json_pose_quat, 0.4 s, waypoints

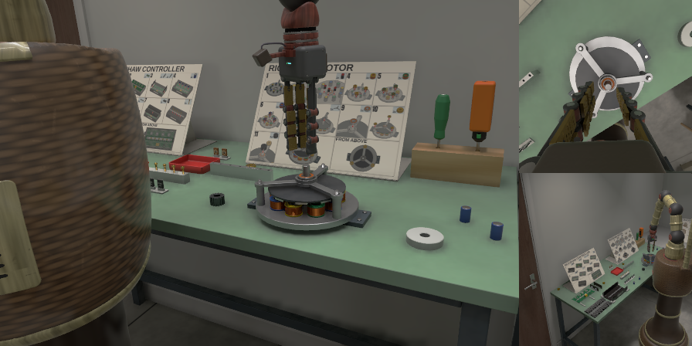R 165 -470 149, 0 -1 -100, -95 -32 0, 38. Base. Camera -624 -291 361, 94 -10 -32, -13 -99 -5
{"arm": {"position": [0.165, -0.470, 0.149], "rotation": [0.004, 0.813, -0.582, 0.003], "gripper": 0.038}, "base": [0.000, 0.000, 0.000]}

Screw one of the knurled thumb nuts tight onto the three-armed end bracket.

{"arm": {"position": [0.234, -0.449, 0.182], "rotation": [0.001, 0.890, -0.456, 0.001]}}
